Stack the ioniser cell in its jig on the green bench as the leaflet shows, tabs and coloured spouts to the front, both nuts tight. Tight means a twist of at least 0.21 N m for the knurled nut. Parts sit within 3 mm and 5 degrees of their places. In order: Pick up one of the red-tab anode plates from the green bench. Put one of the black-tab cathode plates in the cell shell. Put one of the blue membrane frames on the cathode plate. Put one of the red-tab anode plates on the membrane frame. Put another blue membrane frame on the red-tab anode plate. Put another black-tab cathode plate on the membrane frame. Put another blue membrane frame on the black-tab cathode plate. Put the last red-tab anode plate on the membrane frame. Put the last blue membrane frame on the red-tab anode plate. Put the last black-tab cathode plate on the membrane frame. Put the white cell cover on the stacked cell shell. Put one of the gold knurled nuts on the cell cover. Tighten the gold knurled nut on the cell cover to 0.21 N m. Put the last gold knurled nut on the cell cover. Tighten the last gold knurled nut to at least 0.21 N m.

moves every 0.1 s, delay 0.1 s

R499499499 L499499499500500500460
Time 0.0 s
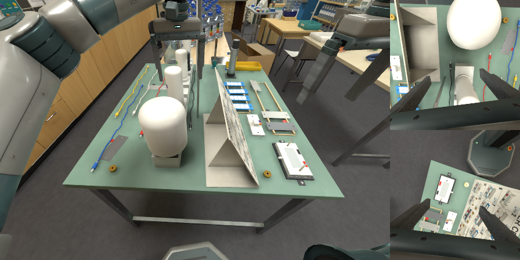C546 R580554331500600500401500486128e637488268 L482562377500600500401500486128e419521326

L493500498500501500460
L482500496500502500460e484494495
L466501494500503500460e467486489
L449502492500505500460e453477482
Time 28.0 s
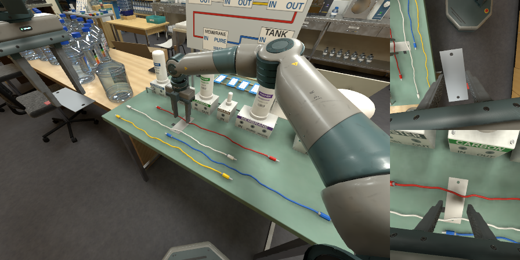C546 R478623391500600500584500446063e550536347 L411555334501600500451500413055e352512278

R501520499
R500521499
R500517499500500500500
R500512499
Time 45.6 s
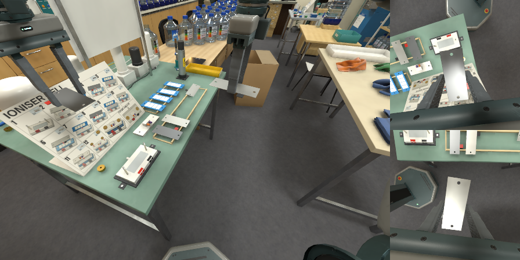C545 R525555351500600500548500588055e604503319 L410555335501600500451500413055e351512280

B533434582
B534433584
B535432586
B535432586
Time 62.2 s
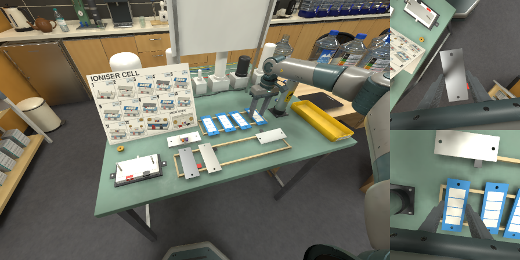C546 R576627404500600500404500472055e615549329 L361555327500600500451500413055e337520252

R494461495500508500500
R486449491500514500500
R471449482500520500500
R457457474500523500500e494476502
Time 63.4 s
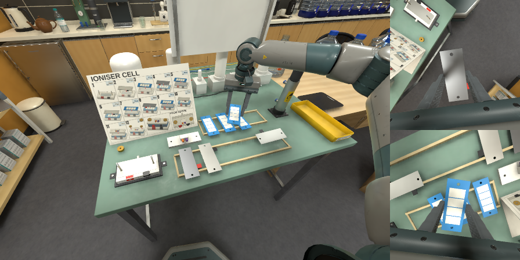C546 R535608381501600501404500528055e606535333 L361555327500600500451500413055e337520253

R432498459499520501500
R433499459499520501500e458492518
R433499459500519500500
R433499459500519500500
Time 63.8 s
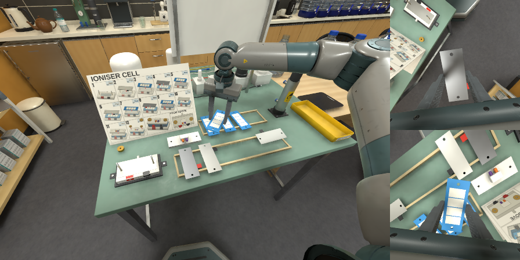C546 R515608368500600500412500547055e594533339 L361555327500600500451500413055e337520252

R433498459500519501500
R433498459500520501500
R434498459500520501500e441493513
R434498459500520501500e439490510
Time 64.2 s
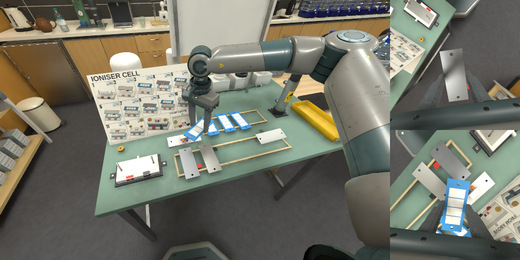C546 R497607358501600500422500562055e583531342 L361555327500600500451500413055e338520252

R433498459500520501500
R433498459500520501500
R433498459499520501500
R433498460499520501500
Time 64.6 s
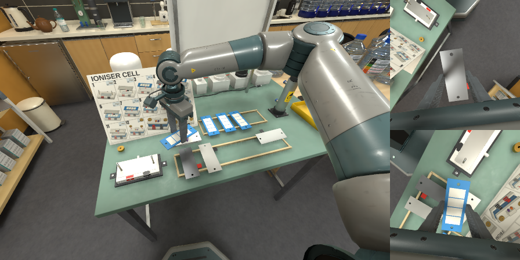C546 R474607344500600500438500579055e558527345 L361555328500600500451500413055e338520253

R434498460500519501500
R434498460500520500500
R435500460500520500500e429494488
R439502462500520501500e434496486
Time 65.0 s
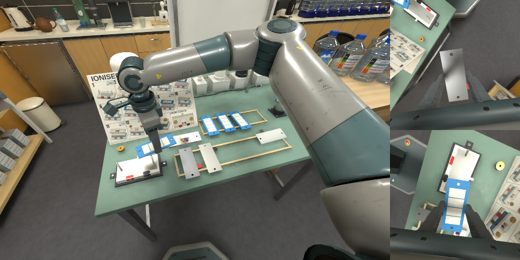C546 R454607332501600499456501590055e537526343 L361555328500600500451500413055e338520253

R451507470500517501500e448501488
R466510478501513501500
R481509487
hold
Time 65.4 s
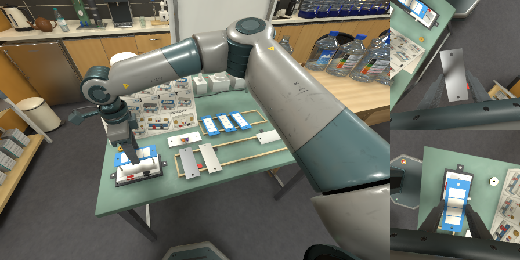C545 R441609325501600500471500596055e524526340 L361555328500600500451500413055e338520253

hold
hold
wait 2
R501500500
R501502501
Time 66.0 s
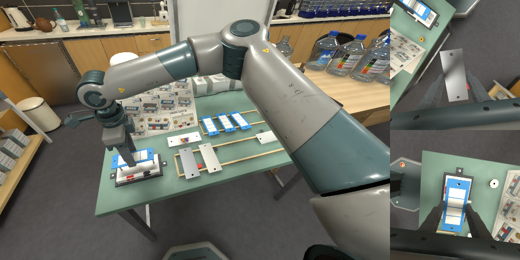C546 R440610324500600500472500596055e522526340 L361555328500600500451500413055e338520253

R501504501
R501505501
R501506500
R501507499
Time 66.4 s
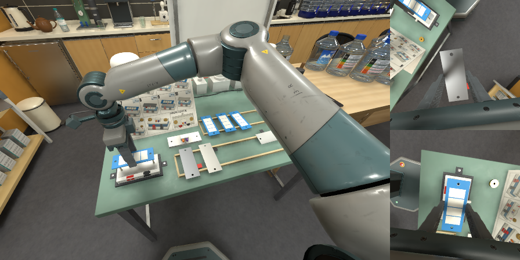C546 R440611325500600500472500596055e522527340 L361555328500600500451500413055e338520253

R501507499499500500500
R501506499495500499500
R501505500492500498500
R501505501490500498500
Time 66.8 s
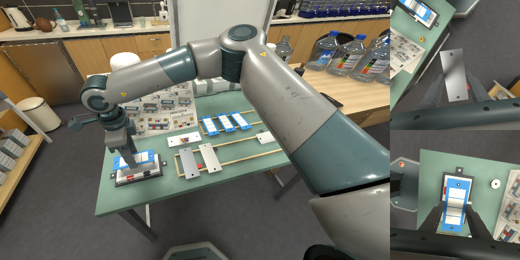C545 R440613325500600499472501596055e522529340 L361555328500600500451500413055e338520253

R501505502491500498500
R501506501
R501507501
R501507501
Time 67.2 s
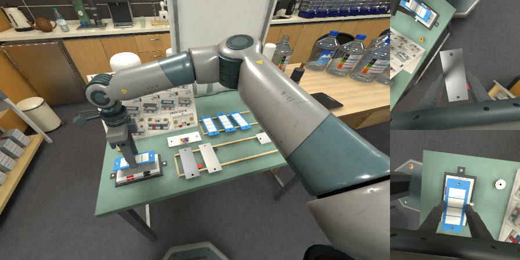C545 R440615325503599488472512595055e522534341 L361555328500600500451500413055e338520253

R501507500503500501500
R501507500506500502500
R501507499508500502500
R501506499508500503500
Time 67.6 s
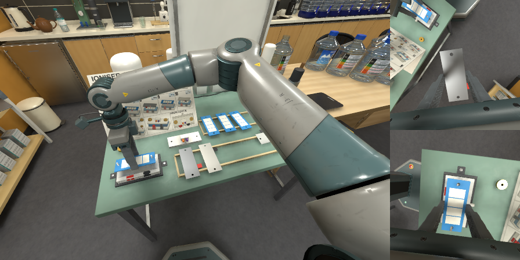C545 R440618325502600491472509596055e522534341 L361555328500600500451500413055e338520253

R501506499507500502500
R501506498506500502500
R501507498
R501507498
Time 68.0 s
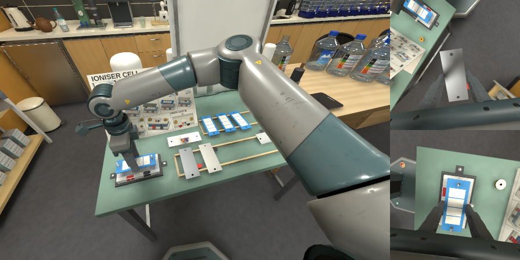C546 R440620325501600498472502596055e522533341 L361555328500600500451500413055e338520253

R501507499
R502507499
R501507499
R501507499
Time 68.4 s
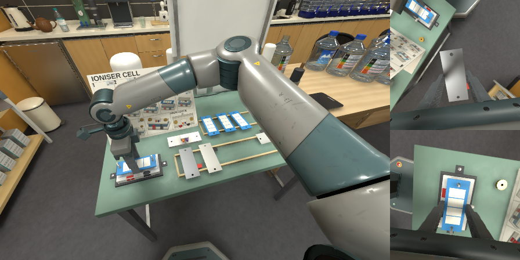C546 R440623325500600499472500596055e522534341 L361555328500600500451500413055e338520253

R501507499
R501506499
R501504499
hold
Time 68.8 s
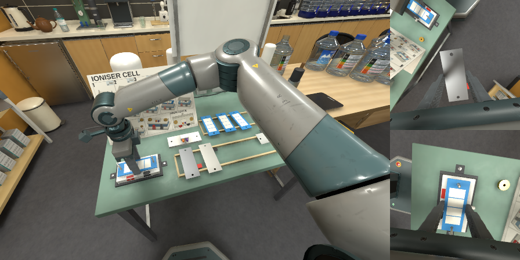C546 R440625325500600499472500596055e521536341 L361555328500600500451500413055e338520253

hold
hold
R501500499500500500511
hold
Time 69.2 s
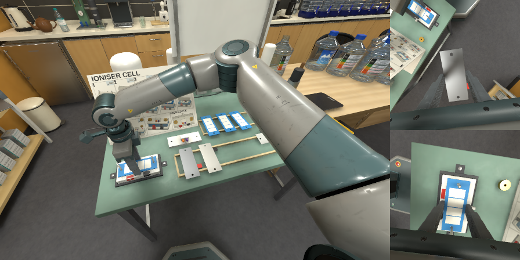C546 R440625325500600500472500596059e521536341 L361555328500600500451500413055e338520253

hold
hold
R501495499500499500500 L505501499500499500500
R501485499500498501500 L513506498500497500500
R504473501500494501500 L524513498500494500500
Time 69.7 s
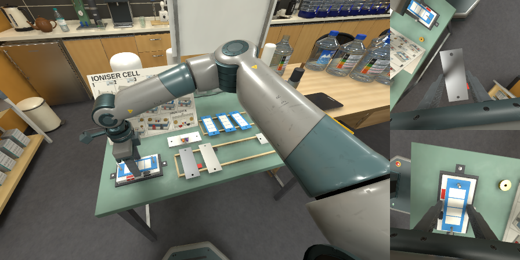C546 R440625324500600500472501596066e521535341 L362555328500600500452500412055e338520253

R511461506500488500500 L538522497500490500500
R522457512500482500500 L549529497501487500500e502502508
R533462519500478500500 L557534496500485499500e503501511
R544473526500475500500 L562537496500484499500e505500515
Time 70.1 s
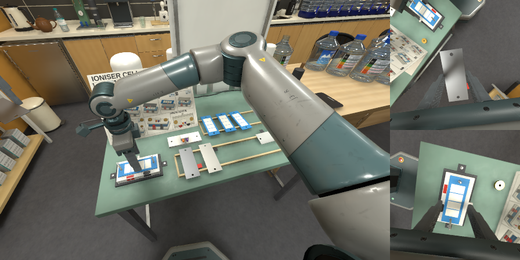C545 R444615327500600500460500592066e528529342 L372562327499600500461500408055e339521255

R554485532500474500500 L564539496500483499500e507500520
R561495537500475500500 L564540496500482499500e509500524
R566501539500475500500 L564540496500482499500e511499528
R567503540500476500500 L564540495500482499500e514498532
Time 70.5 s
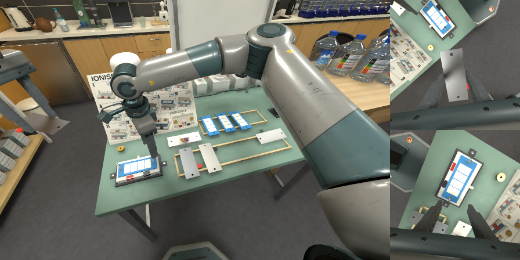C546 R459610337499600500437500578066e546529345 L391574327499600500478500403055e341520261

R568504540501475499500 L564540495500483499500e517497536
R568503541501476499500 L564540495500483499500
R568504541501475499500 L564540496500483499500
R568504540500476499500e559509494 L564540496501483499500
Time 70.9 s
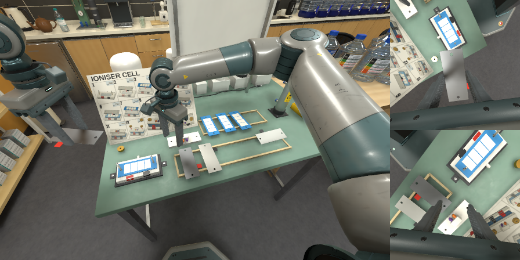C546 R476611348499600500421499562066e561531346 L407585326499600500493500400055e344519269

R568504540500475500500e558508491 L564539496501483499500
R568504540500476500500 L563539496501482499500
R567503541500476500500 L560539496500482499500e538503550
R567504541501476499500 L552538496500483499500
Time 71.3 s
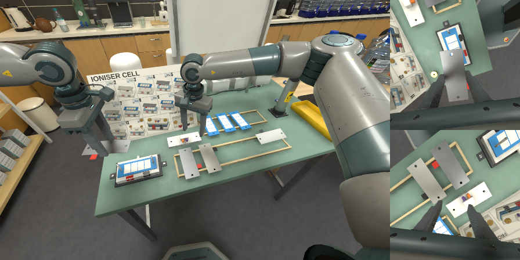C546 R498613362499600500407499537066e583534343 L428599325499600500514500401055e356519287

R567504541501475499500 L539533497500487499500
R568504540501475499500 L525526498
R567503539500475500500 L513516498500496499500
R567503540500476500500
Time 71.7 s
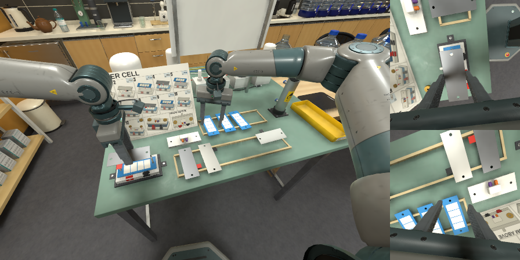C546 R516614373500600500401500515066e594537339 L439608324500600500527500404055e362520295

R567503540500476500500e529508487
R566504540501475499500e526507487
R564505538501475499500e520507490
R557507534501476499500e514507493
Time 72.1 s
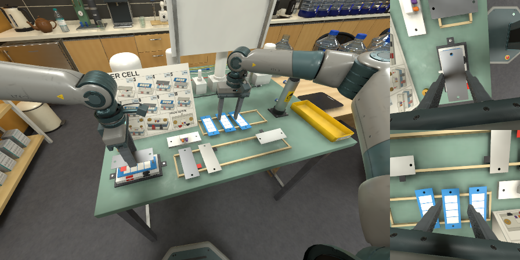C546 R538615387499600499401499486066e606540334 L440610324500600500528500404055e363522297

R544510526501481499500e509510496
R530511518501487500500e505509498
R517508509501492500500
R508504504
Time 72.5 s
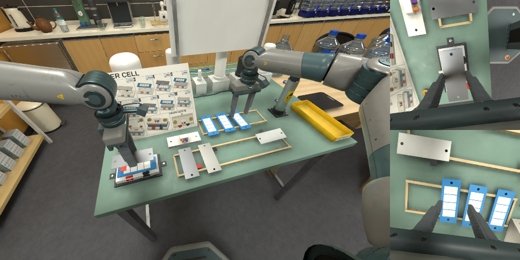C546 R551618395499600499406499467066e609542332 L440610324500600500528500404055e362522297

hold
hold
hold
hold
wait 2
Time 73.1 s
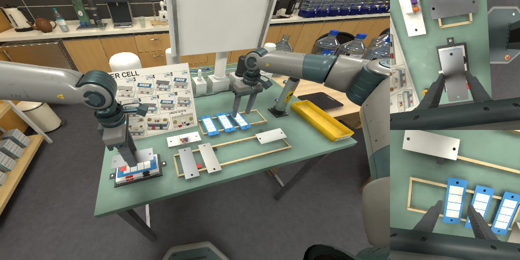C546 R552619396499600500406499465066e609543332 L440610324500600500528500404055e363522297

R499498499 L499500499
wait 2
R499499499 L499500499
L499501499501499500500
L499503500
L499505500
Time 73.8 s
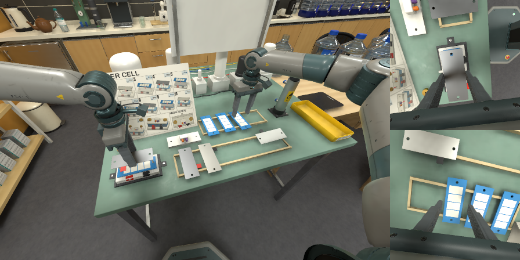C546 R552619396499600500406499465066e609542332 L440611324500600500528500404055e362522296

L500506500
L500507499
L500507499499500500500
L500506499494500499500
